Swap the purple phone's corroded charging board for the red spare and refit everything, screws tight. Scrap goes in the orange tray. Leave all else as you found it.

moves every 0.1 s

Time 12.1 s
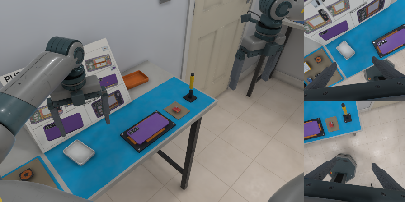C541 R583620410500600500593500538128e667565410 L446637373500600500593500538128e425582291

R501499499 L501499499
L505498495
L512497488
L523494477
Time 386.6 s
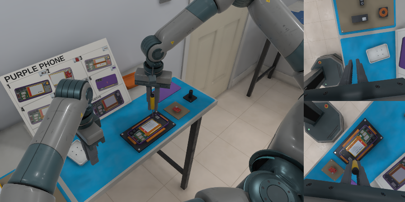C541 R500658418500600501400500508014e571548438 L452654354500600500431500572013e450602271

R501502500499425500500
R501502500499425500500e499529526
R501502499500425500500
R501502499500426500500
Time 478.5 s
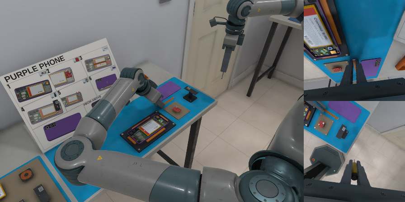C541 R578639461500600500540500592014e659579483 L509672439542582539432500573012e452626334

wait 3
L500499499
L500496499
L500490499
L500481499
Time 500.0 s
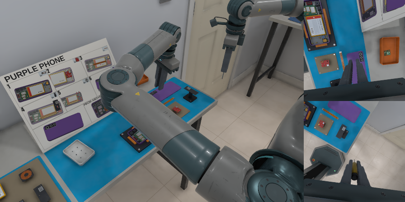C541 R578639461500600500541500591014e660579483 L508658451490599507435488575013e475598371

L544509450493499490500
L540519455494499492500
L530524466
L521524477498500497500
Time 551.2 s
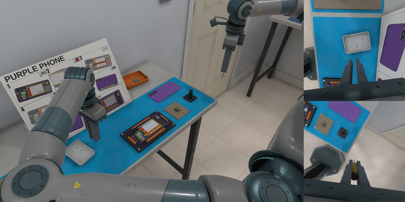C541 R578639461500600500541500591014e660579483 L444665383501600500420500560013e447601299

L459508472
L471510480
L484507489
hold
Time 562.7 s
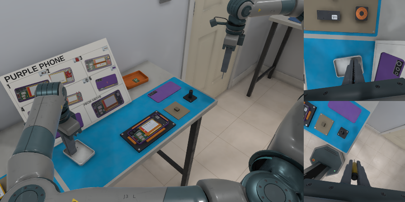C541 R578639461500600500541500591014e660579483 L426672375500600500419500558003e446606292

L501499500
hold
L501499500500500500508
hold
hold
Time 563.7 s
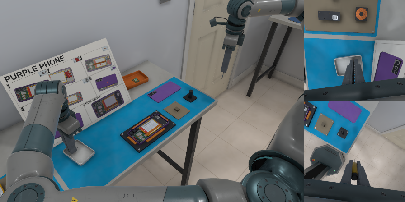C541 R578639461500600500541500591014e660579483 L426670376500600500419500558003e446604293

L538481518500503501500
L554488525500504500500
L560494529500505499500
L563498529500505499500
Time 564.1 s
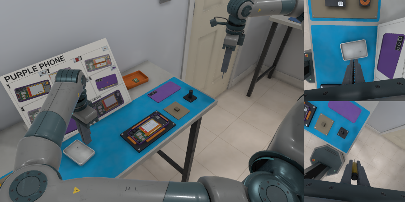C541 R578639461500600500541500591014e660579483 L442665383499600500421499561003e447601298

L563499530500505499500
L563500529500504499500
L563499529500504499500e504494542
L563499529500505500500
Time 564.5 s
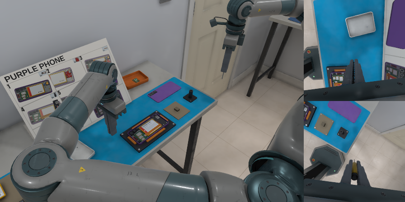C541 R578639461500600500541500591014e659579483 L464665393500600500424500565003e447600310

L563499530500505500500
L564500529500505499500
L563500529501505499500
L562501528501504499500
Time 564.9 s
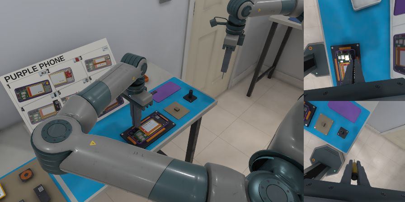C541 R578639461500600500541500591014e659579483 L486665404500600499428500570003e451598327

L558503527501504499500e517498550
L547507521
L533509515
L518507508
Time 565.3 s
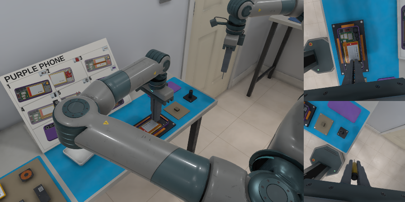C541 R578639461500600500541500591014e659579483 L504667412500600500431500572003e456598342

L508503503500500500500
hold
hold
hold
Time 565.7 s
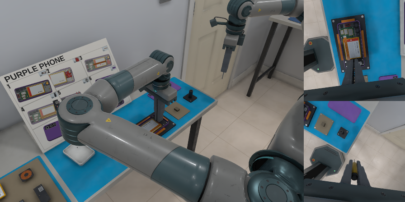C541 R578639461500600500541500591014e660579483 L506668413500600500431500572003e457598344

hold
hold
L499499498
L498499497
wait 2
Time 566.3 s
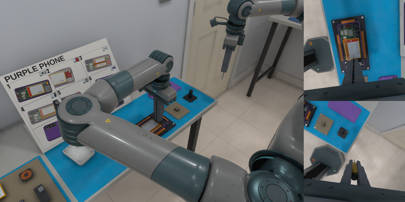C541 R578639461500600500541500591014e660579483 L505668413500600500431500572003e457598344

hold
hold
L500501499501500500490
hold
L500502498
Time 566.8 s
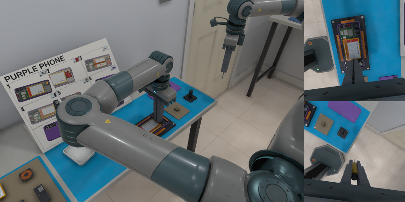C541 R578639461500600500541500591014e660579483 L505669413500600500431500572003e456599343

hold
L501501499
L501500499500500500510
hold
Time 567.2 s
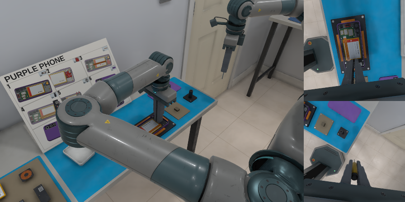C541 R578639461500600500541500591014e660579483 L505669413500600500431500572013e456599343

hold
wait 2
L500497499
L500494499
hold
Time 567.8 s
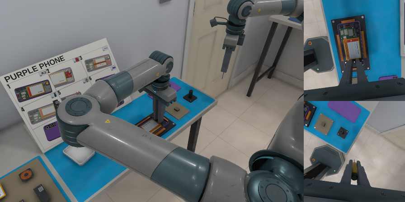C541 R578639461500600500541500591014e660579483 L505668413500600500431500572013e456599343

hold
hold
hold
L491495495
L481491490
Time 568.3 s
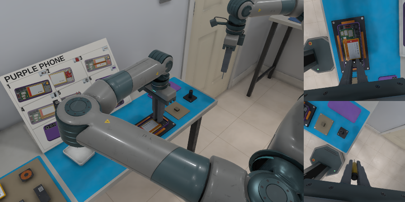C541 R578639461500600500541500591014e660579483 L504667412500600500431500572013e456598343

L464489483500498500500
L451492476500496500500
L441495472500495500500
L437498470500495500500e486502450
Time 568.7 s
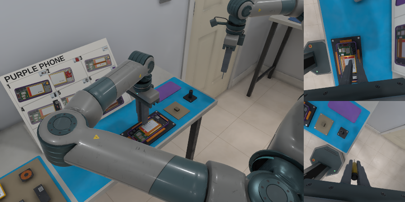C541 R578639461500600500541500591014e660579483 L487665405500600500428500569013e451598330

L435499470500495500500
L435499470500494500500
L435499470500494501500
L435500469500494501500
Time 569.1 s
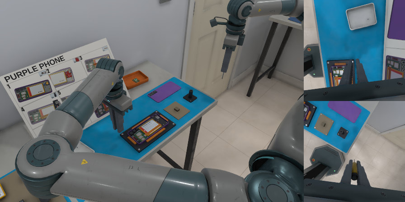C541 R578639461500600500541500591014e660579483 L464665395501600500423500564013e448599313

L436499470500495501500
L436500470499495501500
L437501471499495501500e499504476
L440504472500495501500e500502479
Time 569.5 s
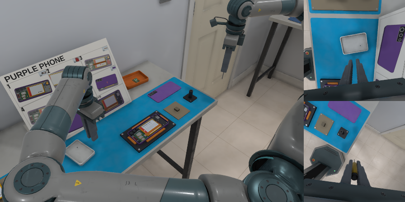C541 R578639461500600500541500591014e660579483 L441665385501600500420501559013e446602301

L452507477e500503484
L466509483e500505490
L481507491e499506499
hold
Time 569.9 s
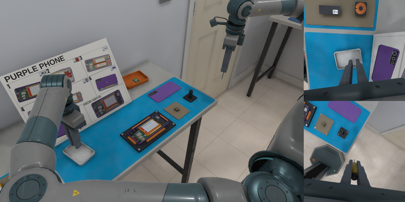C541 R578639461500600500541500591014e660579483 L429668380500600500418500558013e446603296

hold
hold
hold
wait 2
L502499500
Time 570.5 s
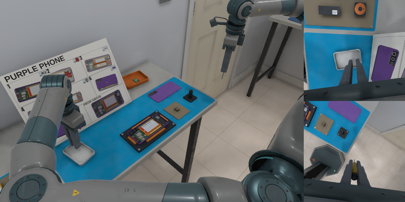C541 R578639461500600500541500591014e660579483 L429668380500600500418500558013e446603296

hold
L502499500
hold
hold
L501504500
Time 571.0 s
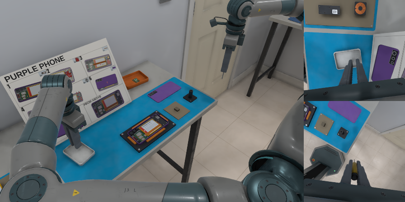C541 R578639461500600500541500591014e660579483 L429668380500600500418500558013e446603296

L501509500
L501511500
L500508500
L500504500
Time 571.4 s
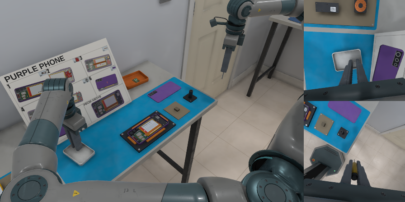C541 R578639461500600500541500591014e660579483 L429672380500600500418500558013e446605296

hold
hold
L501499499500500500497
hold
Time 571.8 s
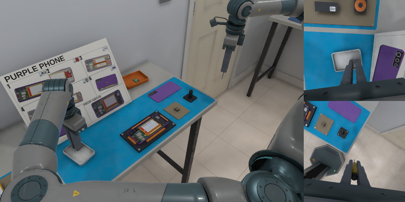C541 R578639461500600500541500591014e660579483 L429672380500600500418500558009e446605296

L501499499500500500497
hold
L501499499500500500497
hold
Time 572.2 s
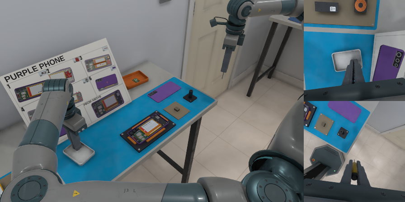C541 R578639461500600500541500591014e660579483 L429672380500600500418500558003e446605296

hold
L502489500500500500508
L505480501500498500500
L519477508500491500500
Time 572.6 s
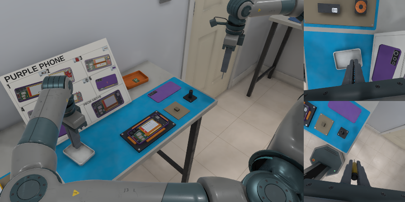C541 R578639461500600500541500591014e660579483 L430668380500600500418500557003e446604296

L536482515500481500500
L553490521500473500500
L561495524500468500500e501491524
L565497526500466499500
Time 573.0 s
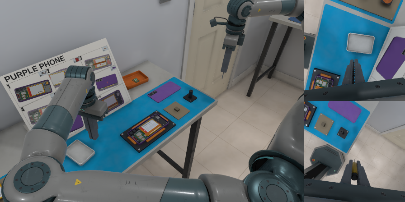C541 R578639461500600500541500591014e660579483 L448665388499600500404499528003e447601301

L566498526500466499500
L567499526500465499500
L566500526500465500500
L566499526500465499500e508490544
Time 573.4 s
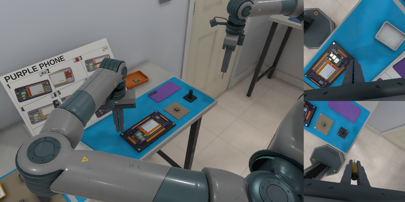C541 R578639461500600500541500591014e659579483 L471665397499600500401499486003e448598313

L566499526500466499500
L566499526501465499500
L566500526501466500500
L564501524500468500500
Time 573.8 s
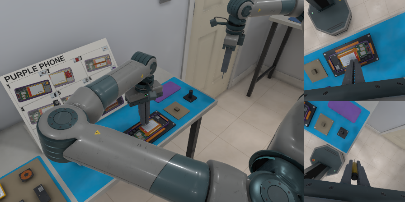C541 R578639461500600500541500591014e659579483 L494665406499600500415499447003e452594330

L559503523500472500500
L548507518500482499500
L534509513501491499500
L519508506
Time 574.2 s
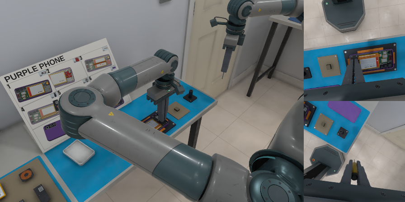C541 R578639461500600500541500591014e659579483 L510668413500600500428500431003e458594345

hold
hold
L500499499
hold
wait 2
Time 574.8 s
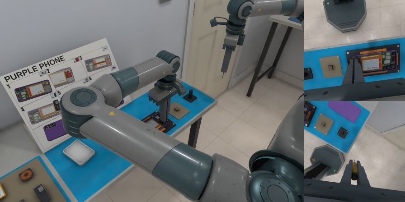C541 R578639461500600500541500591014e660579483 L511668413500600500428500431003e459594346

hold
L499499498
hold
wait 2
L500500498500500500490
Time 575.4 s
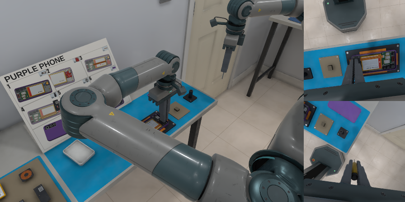C541 R578639461500600500541500591014e660579483 L511668413500600500428500431003e458594346

L500502498
hold
L500502499
hold
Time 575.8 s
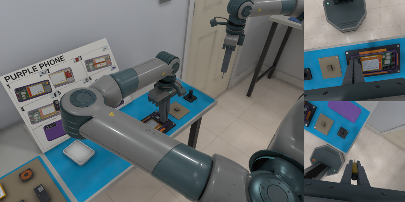C541 R578639461500600500541500591014e660579483 L511669413500600500428500431003e458595346

L500500499500500500510
hold
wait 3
L500496498
L500494498
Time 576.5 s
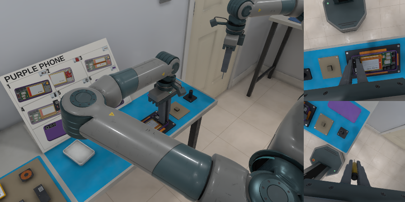C541 R578639461500600500541500591014e660579483 L511669413500600500428500431013e458595346

hold
hold
hold
hold
R496498495500498500500 L498490496
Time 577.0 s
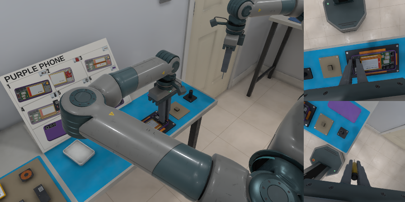C541 R578639461500600500541500591014e660579483 L511668413500600500428500431013e458594346

R492498491500495500500 L494481492
R484499485500493500500 L486467485e495480479
R476500479500493500500 L478462477500503500500
R468500472500493500500e459488501 L469467468500515500500
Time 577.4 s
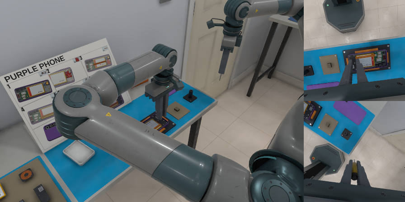C541 R573639457500600500534500594014e653577484 L507659409500600500427500431013e457589339

R461501466500493501500e450485498 L463481461500528500500
R455503461500493501500e442485496 L458492456500537500500
R450504458500493501500e435487493 L455497453500540500500
R447505456500493501500e429489489 L453499451500541500500
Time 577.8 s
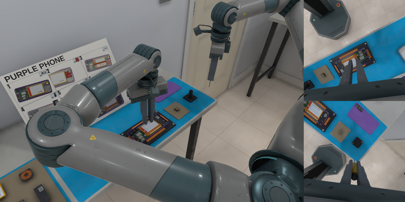C541 R558641445500600500526500596014e634572483 L493654395500600500407500464013e450590321

R446506454500493501500e427491485 L452500450500541500500
R445507452499493501500e427495482 L452499450499541501500
R445509452499493501500e427498478 L453499451499540501500
R446510454500493501500e430501475 L453499451499540501500
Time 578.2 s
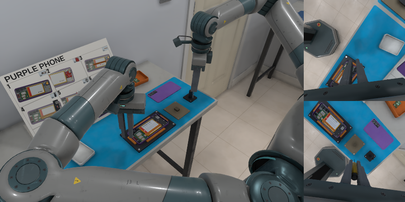C541 R539643429500600500518500598014e608569477 L475654378500600500401500512013e447595298

R448511456500493501500e434504473 L453499452500540500500
R452512459500493501500e441507473 L454499452500540500500
R456512463500493501500e447509473 L457499455500537500500
R462514469500493501500e455511476 L466499463499531501500
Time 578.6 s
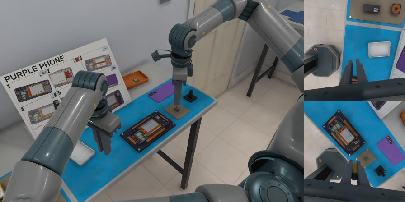C541 R521648415501600500509499600014e586570467 L458654361501600501417500556013e449600277

R469515474499493501500e463512480 L475499474499523501500
R478517481499493501500 L487499485499513501500
R486517487500493501500 L495499494
R493511494 L500499498500502501500
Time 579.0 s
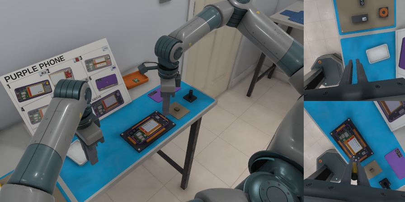C541 R511653407500600500501500600014e575574461 L451654354501600500431500572013e450602271

R498505497 L501498500
hold
hold
hold
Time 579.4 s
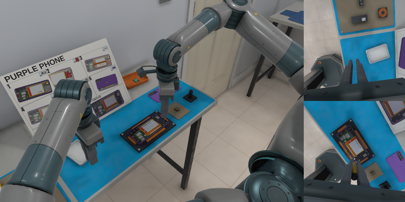C541 R510655406500600500499500600014e574575461 L451654354500600500431500573013e450602270

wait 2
R502499501 L502499501
L503499501
hold
R502499501
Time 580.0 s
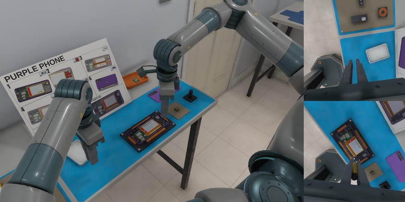C541 R510655407500600500499500600014e574575461 L452654354500600500431500573013e450602271

hold
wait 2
R502501500
R501504500
R501507500
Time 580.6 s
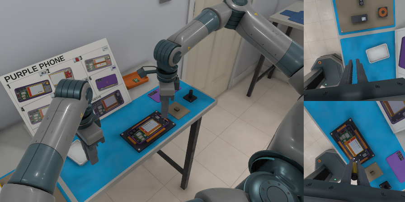C541 R510656407500600500499500600014e574575461 L452654354500600500431500573013e450602271

R501508500500504500500
R502506499500523500500
R502503499500546500500e500490495
R502503499500564500500
